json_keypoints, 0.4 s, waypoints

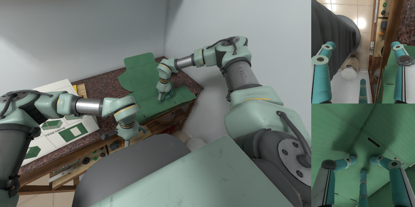R 522 -281 835, 1 0 -100, -99 -13 -1, 38, tips 0 -28 145, 22 14 144, -23 14 144. L 310 10 877, -1 14 -99, 79 60 7, 142, tips 0 81 147, 70 -40 147, -69 -40 147. Base. Head -24 51. Camera 92 -31 1388, 57 -25 -78, -41 -91 0
{"right": {"points": [520.4, -281.4, 955.4, 550.5, -277.4, 835.8, 493.1, -284.8, 835.1], "thumb": [0.0, -27.6, 144.8], "index": [22.3, 13.8, 144.3], "middle": [-23.0, 13.9, 144.3]}, "left": {"points": [311.9, -6.3, 995.4, 374.7, 58.9, 882.4, 245.9, -38.9, 870.7], "thumb": [0.0, 80.5, 147.4], "index": [69.6, -40.2, 146.9], "middle": [-69.4, -40.2, 147.0]}, "base": [0.0, 0.0, 0.000], "head": [-0.422, 0.898]}

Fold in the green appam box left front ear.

{"right": {"points": [519.1, -282.9, 945.7, 553.0, -278.3, 825.8, 485.8, -287.0, 825.6], "thumb": [0.0, -31.8, 146.2], "index": [27.5, 16.3, 146.7], "middle": [-27.5, 15.6, 146.0]}, "left": {"points": [345.6, 2.6, 983.4, 410.9, 65.2, 870.4, 278.2, -27.1, 858.8], "thumb": [0.0, 81.4, 147.0], "index": [70.7, -40.9, 146.5], "middle": [-70.6, -40.9, 146.6]}}
